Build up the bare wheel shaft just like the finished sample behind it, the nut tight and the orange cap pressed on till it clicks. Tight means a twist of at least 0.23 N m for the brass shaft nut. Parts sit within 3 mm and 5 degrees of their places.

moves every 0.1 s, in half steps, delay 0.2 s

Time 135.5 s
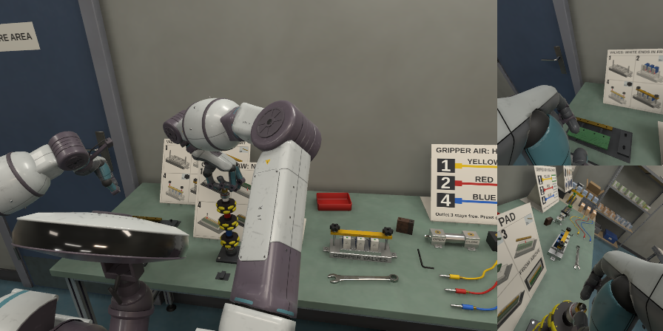C525 R472635499500600499599500483010t524536633i526580635m508554593e520562421 L379630506531594517547500412015t524467633i526417636m509446593e283620417

R504500501500396500500e605522467
R502500501500396502500e624562479
R505500503502396501500e631584481
R507502504502396501500
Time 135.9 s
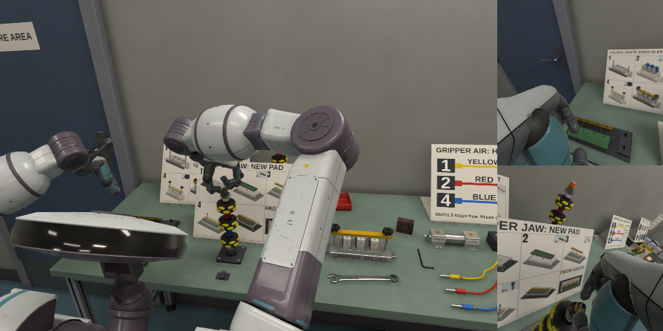C525 R472635499500600499581500558010t524536633i526580635m508554593e542568416 L379630506531593517547500412015t524467633i526417636m509446593e283620417

R505500503500396502500
R500500502500396502500e595564459
R500500502501402504500
R501502504499410504500
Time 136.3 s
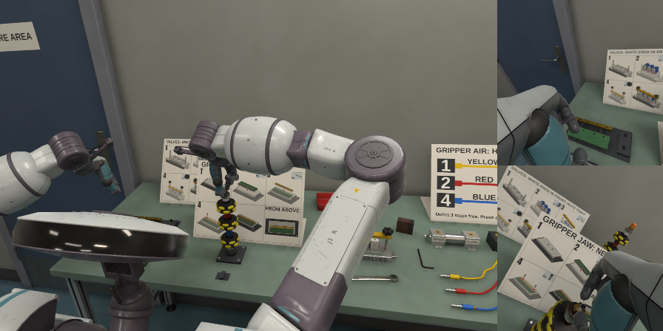C525 R472635500502600499516500599010t524536633i526580635m508554593e564583409 L379630506531594517547500412015t524467633i526417636m509446593e283620417

R503502503501432504500t500503500i500497500
R503500503501468504500t500504500i501495500e521526493
hold
R498498499t500503500i501495500
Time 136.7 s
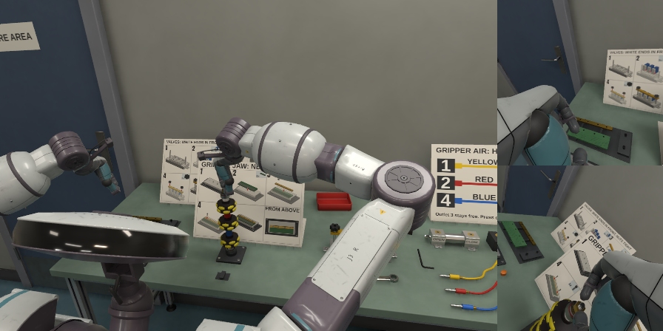C525 R473635500501600500469500595007t524539633i526578635m508554593e573593406 L380630506531594517547500412015t524467633i526417636m509446593e283620417

Ri500495500
R500502500500502500500t500502500
R502502500500522500500t500503500i499500500e494506510
R501502498500556500500t500503498i501496497m500500499e484520528
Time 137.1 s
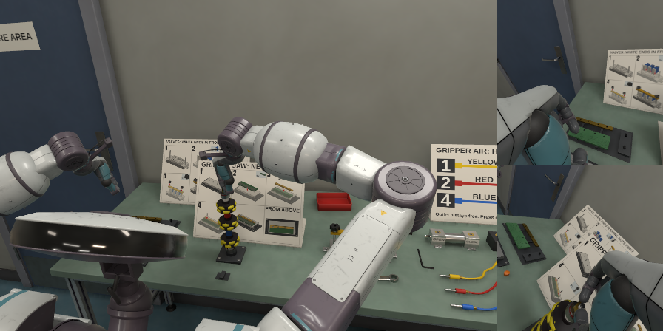C525 R472635500500600500469500595002t524541633i527573636m508554593e573593406 L379630506531594517547500412015t524467633i526417636m509446593e283620417

R501502498500580500500t500505498i501493497m500500496
R498502499500594500500t500502499i501495498
R497502497500602498500t501503498m500500496
R495502497500604498500t501504498i501495498m500500497
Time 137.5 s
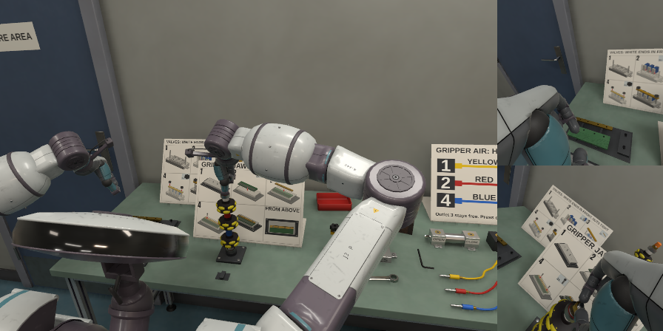C525 R473635499499600500522501597002t524541633i527573635m508554589e566591412 L380630506531594517547500412015t524467633i526417636m509446593e283620417

R493502497500604498500t501506498i501494498m500500497e398442545
R493502497499604496500
R494502499499604496500t501508497i501493497m500500498e389448536
R492502502497604497500e386438523
